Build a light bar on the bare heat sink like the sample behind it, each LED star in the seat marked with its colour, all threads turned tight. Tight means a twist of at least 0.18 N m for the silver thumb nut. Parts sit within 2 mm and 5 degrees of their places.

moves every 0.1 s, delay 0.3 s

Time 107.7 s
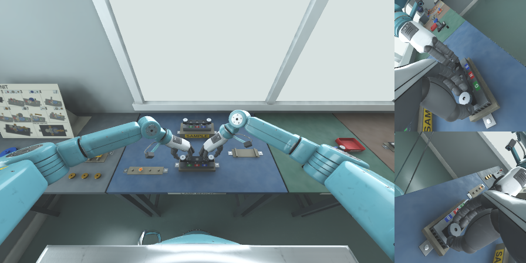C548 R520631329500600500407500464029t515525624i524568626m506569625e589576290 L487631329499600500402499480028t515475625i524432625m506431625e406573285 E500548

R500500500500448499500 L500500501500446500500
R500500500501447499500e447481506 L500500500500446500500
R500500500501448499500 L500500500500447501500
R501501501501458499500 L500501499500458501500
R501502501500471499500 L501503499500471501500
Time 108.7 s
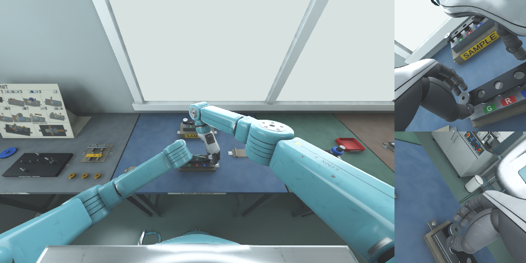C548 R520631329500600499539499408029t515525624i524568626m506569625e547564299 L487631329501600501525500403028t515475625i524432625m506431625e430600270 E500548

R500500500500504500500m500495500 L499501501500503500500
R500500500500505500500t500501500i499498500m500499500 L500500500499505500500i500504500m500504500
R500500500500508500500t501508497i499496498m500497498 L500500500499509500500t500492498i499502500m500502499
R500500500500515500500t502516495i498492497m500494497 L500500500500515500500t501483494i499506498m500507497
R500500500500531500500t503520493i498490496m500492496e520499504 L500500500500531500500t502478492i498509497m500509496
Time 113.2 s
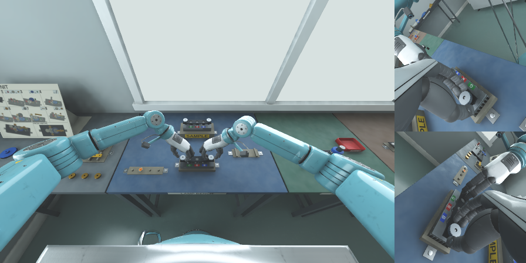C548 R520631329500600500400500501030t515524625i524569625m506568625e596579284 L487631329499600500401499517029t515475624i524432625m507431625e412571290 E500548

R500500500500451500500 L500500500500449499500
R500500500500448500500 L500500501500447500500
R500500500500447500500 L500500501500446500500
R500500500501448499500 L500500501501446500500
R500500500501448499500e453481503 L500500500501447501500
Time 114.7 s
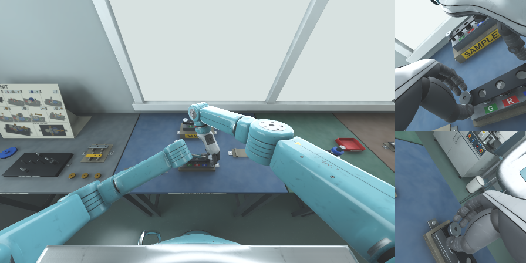C548 R520632329500600500539500408029t515524625i524569625m506568625e547563299 L487632329500600500525500403029t515475624i524432625m507431625e428598273 E500548

R501500500500505500500t501504499i499498499m500498499 L500500500500505500500t500501500i500503500m500504500
R500500500500508500500t502517494i499492497m500492496 L500500500500508500500t500501500i500503501m500501500
R500500500500515500500t504530488i498486495m499486494 L500501500500515500500t500495499i499501500m500503499
R500500500500531500500t504533485i498484494m499484492e519501503 L500501499500531500500t501484496i499505498m499507497
R500500500500546500500t505533485i497483494m499483492 L500500499500546500500t502479494i499507497m499509496
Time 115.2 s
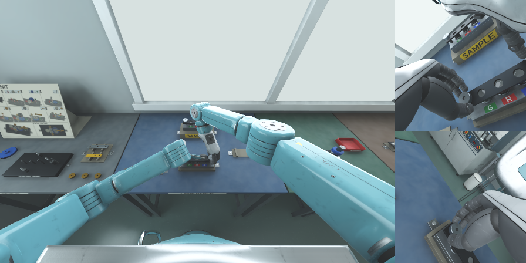C548 R520632330500600500532500405019t515530624i524564625m506564625e548564299 L487632329500600500517500402022t515473624i524436625m507436626e426597273 E500548

R500500500500553500500i496482493e552507502 L500500500500554500500t502478493i499509497m499510496
R500499500500554500500t505531486i496483494m500484493 L500500500500555499500t501476491i498511496m500512494
R500499500500553500500t504529487m500485494 L500500500499554499500t502473489i498512496m500514494
R500499501500551501500t503526489i498485495m500487495 L501500499499552499500t502470487i498514495m500516493e486466522
R500499501500549501500t502524491i498486496m500489496 L500500500500549499500t502469486i498515495
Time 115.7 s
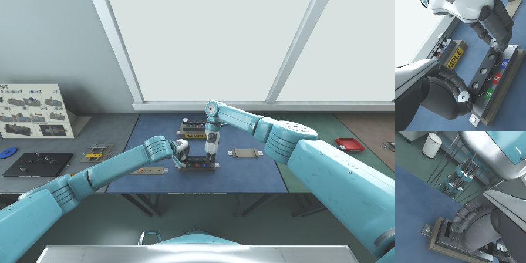C548 R520632330501600500455501411016t515532624i524563625m505563624e568567299 L487632329499600500441500419017t516469624i524437625m506437625e408587275 E500548

R500500500500547501500t502522492i498488496m500490496 L500500500500547500500t502470487i498514495
R500500500500547500500t501519493 L501499500500547500500t501473488i498513495m499515493
R499500500500550500500t501517494i498490496m500491496e534509477 L501499499499550500500t501475490i498512496m499513494
R499500500500551501500t501516495i498491497m500492497e524522471 L501499499499553499500t500479492i498510497m500512495
R499500501500552501500t501517494i498490497e511536466 L501499499500554499500t500480493i498509497m500511495
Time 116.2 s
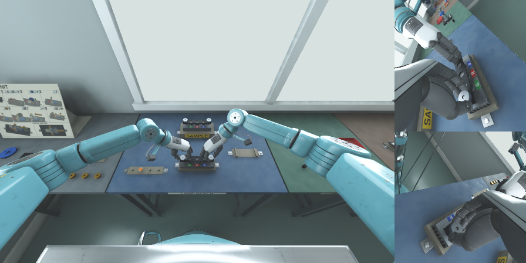C548 R520632329501600500402501480017t515532624i524563625m506563625e594572290 L487632329499600501400499496016t516468624i524437625m506437625e409575286 E500548

R500500501500553500500t502523492i498488497m500490496e500536468 L501499499500553500500t500481493
R500500501500555500500t502525491i498488496 L501499499500554501500i498508497
R500500502501555500500t502526491i498487496m500489496 L501499499500556501500m500510496
R500500502501556500500t502525491 L500499499500556500500t500477492i499509497m500511495
R501500502501556499500t503524491i498489496m500490496 L500499499500556500500t501473489i499511496m500513494e552484505
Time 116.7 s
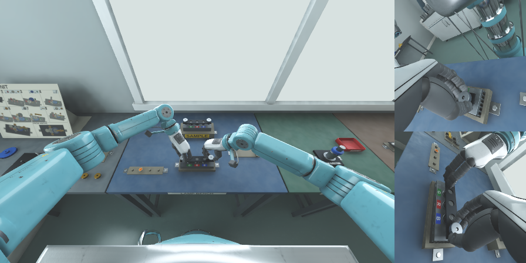C548 R520632329501600499421501561017t515531624i524563625m506563625e600584277 L487632329500600500433500574017t516469624i524437624m506438625e427571296 E500548

R501500502501556499500t503523492i498491497m500491496 L500499499501556501500t501472489
R501499502500549499500t504520493i499492497m500492497 L499499499501549502500
R501499501500529499500t504519494i499493498m500493497 L499500499500529502500i498510497
Rt505518494i499494498
R501500501t506517495m499493497 Lt501473490i498509497m500511495
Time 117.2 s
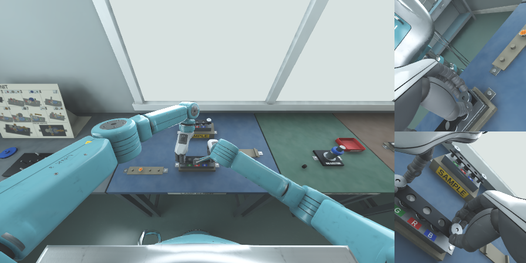C548 R520632329499600500509500600017t512530624i524561625m506563625e583599269 L487632329501600500527499596016t515470624i524438624m506439624e455563300 E500548

Rt506516495i498495498 Lt500474490
Rt504511497i499497499m499496498 Lt500483494i499506498m500507497
R501500501500498499500t501503500i500499500m500499500 L498500500500498500500t500496499i500501500m500502500
R501499501500494499500t500499500i500501500m501501500 L498500500500494500500t500501500i500499500m500499500
R500498500500487499500t500499500i500501500m501502500 L499499500501488501500t500501500i500498500m500499500
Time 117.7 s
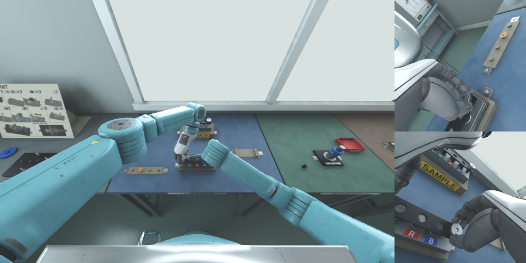C548 R520632329499600500526500597018t512530624i524561625m506563625e576601269 L487632329500600500542500591017t516470624i523438624m506439624e459563300 E500548

R499498499500480499500t500499500i500502500m501502500 L500498500501481501500t500501500i500498500m500498500
R499499499499472499500t500499500i500502500m500503500e527489505 L501499500500472500500t500501500i500497500m500498500
R499501499499466500500t501496500i500505500m500504500 L500500500500466500500t500503499i500497500m500496499
R499501500500463500500t502497500 L500500500500464500500m500497499
R500501500500465500500t503498500i499504500 L500501500500465500500t500503500i500499500m500497500e466506500
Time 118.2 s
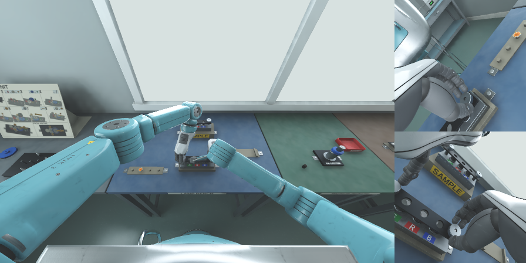C548 R520631329500600501503499600023t512527624i525564625m507565625e580600269 L487631329500600500521500598022t516473624i524435625m506436625e456563300 E500548

R500501500499471500500m499501500 L499502500500471500500t500501501
R500502500499479500500 L500503500500480499500i500499501m500498501
L500502500500490499500i500498501
R501501500500497501500
hold
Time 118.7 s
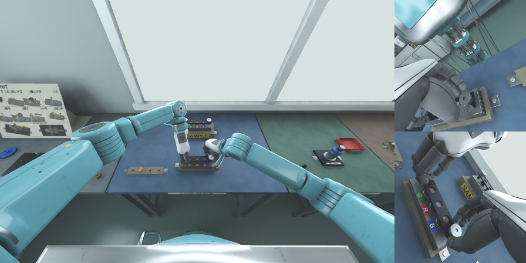C548 R520631329501600500445500583030t514524624i524569625m506569625e596591272 L488632329500600500460500592029t515476624i524433625m506432625e440567300 E500548

hold
R499500500t501504500i500497500m500496500 Lt500495500i500504500m500504500
R499500499t501506500i500492500m500491500 Lt500494500i500505500m500505500
Ri500491500m500495500 Lt500494500i500505500m500505500
R500500499500501500500t500505500i500496500m500495500 Lt500499500i500506500m500505500
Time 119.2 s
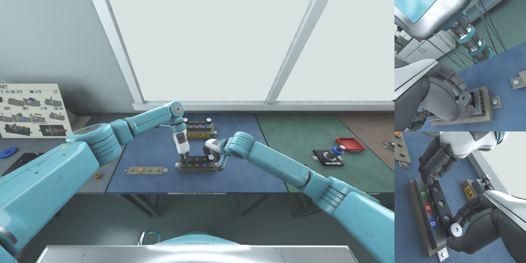C548 R520632329500600500442500582030t515524624i524569625m506569625e597591272 L487632329500600500458500591029t515476625i524431625m506431625e439567300 E500548

Rt500501499i500501500m500499499 L501500500500501500500i500506500m500505500
R500501500500503500500t501515496i499494498m500492497 L501500500500503500500t500491498i499504499m500503499
R500501500500515500500t503529489i498487495m499485493 L500500501500515500500t502475491i498509496m500509495
R500500500500528499500t505538482i497482492m499480490 L499500501500528500500t504461483i497515493m499514492
R500500500500534500500i497483493 L500500500500534500500t504460481i497518492m499516491
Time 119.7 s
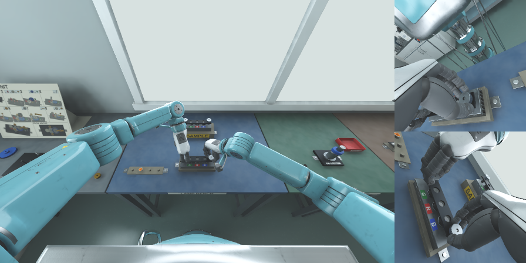C548 R520632329500600500443500582021t515528625i524563625m506564626e596591272 L488632329500600500459500591021t515474625i524438626m506438626e439567300 E500548

R500500500500535500500m499480491e472514496 L500499499500535501500i497520492m499517492
R501499500500536500500t509536483m499480490 L500499499500536501500t501464482
R501499501500534499500 L500499500500533500500m501515493
R501499501500521499500 L500499500500521500500
R501500500500508499500 L499500500t497464482
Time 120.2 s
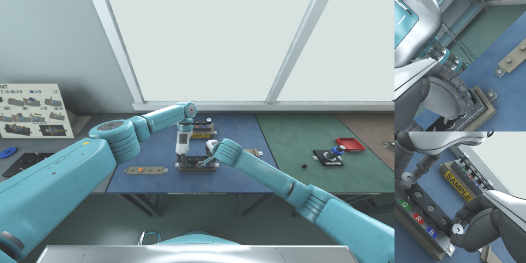C548 R519632329500600500492500600015t510531623i524560624m505564625e586598269 L488632329500600500510500599015t519468624i523437625m504440624e453564300 E500548

Rt513535484i497486495
Lt495464483m500513494
Rt511526490i498490496m500485493 Lt498473489i498515494m500510495
R501500500500498500500t503509498i499496499m500495499 L499499499500498501500t498490497i500505498m500503498
R501499500500495500500t499500500i500500499m500501500 L499499499500495501500t500501500i500499500m501500500
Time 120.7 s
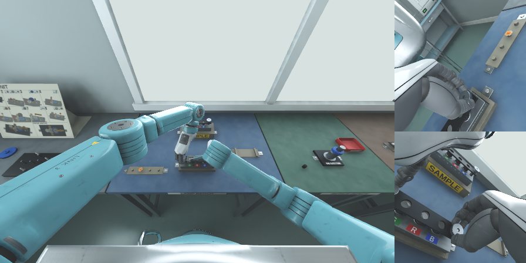C548 R519632329500600500518500598016t510531623i524560624m506564625e577601269 L488632329501600500535500594014t521468624i523437625m505440624e459563299 E500548

R501498500500489500500t499499500i500501500 L499498500500489500500t500501500i500499500m500499500
R501498500500481500500t500499499i500502499m500502499 L500498501500481500500t500501500i500498500m500498500
R501498499500468500500t500498500i499502500m500502500e533486504 L500498500500468500500t500501499i500498500m500498499e477501503
R500499499500458500500t501494500i499506500m500505500 L500499500500459500500t499505499i500494500m500495499
R500500500500463500500t504494500i499507501 L500501500500464500500t496505500m501494501
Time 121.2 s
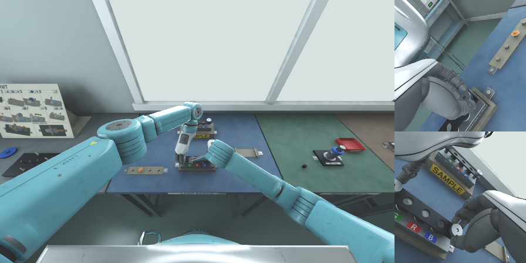C548 R520632329500600500503500600020t509528624i525562625m506565625e582600269 L488631329500600500520500598020t522472624i523435625m505438625e457564300 E500548

R499502499500474501500t505497501i500507501m500502500 L500502500500475500500t495504500i500497500m501494501
R500501499500486501500i500502501 L500501500500487499500t495501501i500501500
hold
R500500500t501501500
Rt501501500 Lm501500500
